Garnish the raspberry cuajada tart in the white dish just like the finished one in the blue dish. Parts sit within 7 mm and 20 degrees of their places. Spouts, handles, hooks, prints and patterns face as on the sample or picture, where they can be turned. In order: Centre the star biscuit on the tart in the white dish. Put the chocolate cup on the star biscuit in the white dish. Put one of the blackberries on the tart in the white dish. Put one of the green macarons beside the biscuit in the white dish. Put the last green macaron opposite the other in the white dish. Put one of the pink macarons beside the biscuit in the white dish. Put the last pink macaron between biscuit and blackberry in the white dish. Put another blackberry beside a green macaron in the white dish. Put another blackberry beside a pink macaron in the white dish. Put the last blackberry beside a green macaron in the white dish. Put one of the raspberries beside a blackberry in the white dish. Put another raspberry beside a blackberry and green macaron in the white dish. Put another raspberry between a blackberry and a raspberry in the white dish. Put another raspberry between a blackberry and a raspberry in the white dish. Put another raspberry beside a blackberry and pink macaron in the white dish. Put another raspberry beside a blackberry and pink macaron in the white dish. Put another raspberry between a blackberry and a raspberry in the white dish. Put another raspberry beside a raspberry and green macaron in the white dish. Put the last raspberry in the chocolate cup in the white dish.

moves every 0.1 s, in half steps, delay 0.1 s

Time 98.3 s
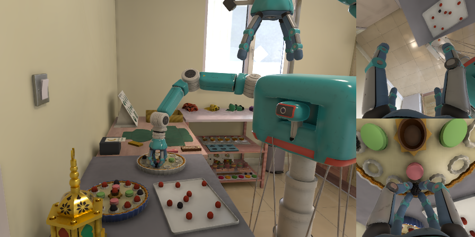C512 R478617527496599491553494416022t500481623i519500623m500517624r482500624e518521575 L547496385499600500452499588126t500573623i573500623m500427623r427500623e611475390

R504474497t500495500i505500500
R508466484r495500499
R514462464e497474480
R525466439502500501500
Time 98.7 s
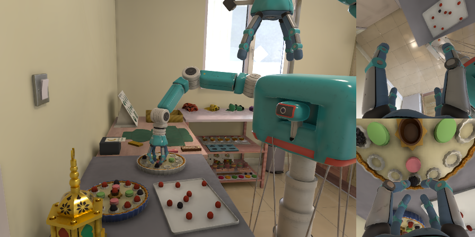C512 R479611523496599491553494416034t500476623i524500623m500524623r476500623e518517574 L547496385499600500452499588126t500573623i573500623m500427623r427500623e611475390

R532476415503500499500
R537488406504500497500
R537494402504500497500
R540496401505500498500e494502416
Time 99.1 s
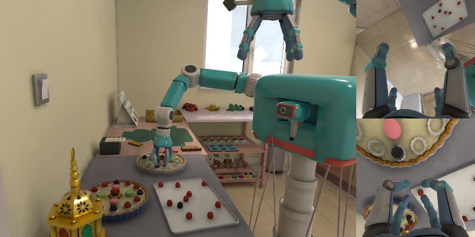C512 R486609503497600493553496416035t500476623i524500623m500524623r475500623e515516561 L547496385499600500452499588126t500573623i573500623m500427623r427500623e611475390

R540496401e497502409
R538496400504500500500e503508411
R538496400505500498500e508516410
R539498403504500497500e514516408
